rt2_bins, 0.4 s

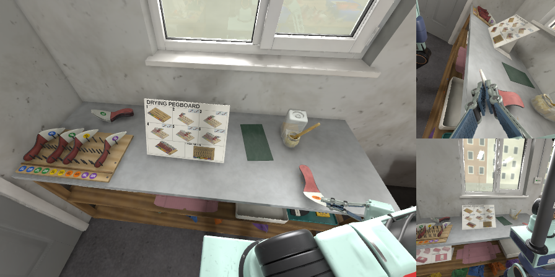R 305 -309 72, 41 83 -38, 65 3 76, 3. Base. Head 6 49. Camera -2 143 762, 66 7 -75, 10 -99 0

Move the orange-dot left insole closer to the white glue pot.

0 128 127 124 128 127 128 255 128 128 128 128 128
